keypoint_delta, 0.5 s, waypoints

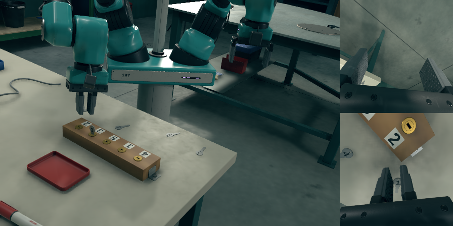R -175 397 754, -3 98 -18, -90 -11 -42, 16. L 277 282 970, 0 100 0, 100 0 -7, 94. Camera 1289, 5 45 89, 99 -12 0

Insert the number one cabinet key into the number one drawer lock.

R576456497447446378458434405
